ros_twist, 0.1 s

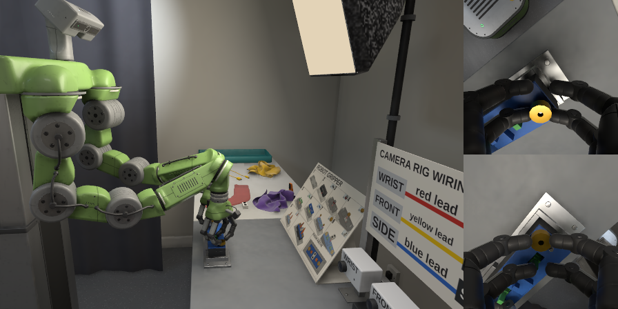R 490 -58 68, 0 0 -100, -77 -64 0, 17, tips 19 -16 131, 18 17 132, -18 13 130, -18 -13 130. L 475 88 56, 0 0 -100, 63 78 0, 16, tips 18 16 131, 18 -16 130, -18 -16 131, -18 16 131. Base. Camera 406 -982 604, 13 96 -25, 99 -13 2

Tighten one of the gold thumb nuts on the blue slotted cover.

right_twist: {linear: {x: 0.000, y: 0.000, z: 0.000}, angular: {x: 0.00, y: 0.00, z: 0.00}}
right_gripper: {position: 0.002}
right_thumb: {thumb_x: 0.000, thumb_y: 0.000, thumb_z: 0.000}
right_index: {index_x: 0.000, index_y: 0.000, index_z: 0.000}
right_middle: {middle_x: 0.000, middle_y: 0.000, middle_z: 0.000}
right_ring: {ring_x: 0.000, ring_y: 0.000, ring_z: 0.000}
left_twist: {linear: {x: 0.000, y: 0.000, z: 0.000}, angular: {x: 0.00, y: 0.00, z: 0.00}}
left_gripper: {position: 0.016}
left_thumb: {thumb_x: 0.000, thumb_y: 0.000, thumb_z: 0.000}
left_index: {index_x: 0.000, index_y: 0.000, index_z: 0.000}
left_middle: {middle_x: 0.000, middle_y: 0.000, middle_z: 0.000}
left_ring: {ring_x: 0.000, ring_y: 0.000, ring_z: 0.000}
cmd_vel: {linear: {x: 0.000, y: 0.000}, angular: {z: 0.00}}
